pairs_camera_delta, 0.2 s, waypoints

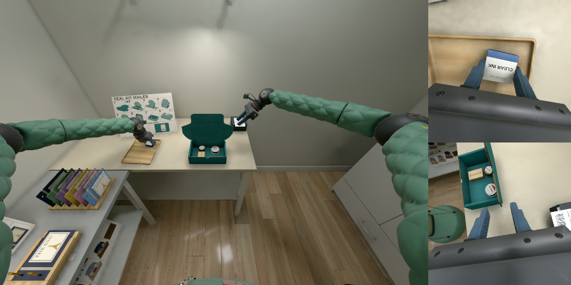R 153 -131 907, -64 56 52, 0 -68 74, 40. L -458 6 1053, 6 54 84, 97 16 -18, 51. Base. Head 0 42. Camera 1543, 0 -73 -68

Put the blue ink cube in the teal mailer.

R: position x=+0 y=+0 z=+0 rotation rx=+0.0 ry=-0.1 rz=+0.1 | L: position x=+0 y=-14 z=-12 rotation rx=+0.1 ry=+0.0 rz=+0.0 grip=-10 | base forward=+0 left=+0 turn_left=+0.0 | head pan=+0.1 tilt=+0.0
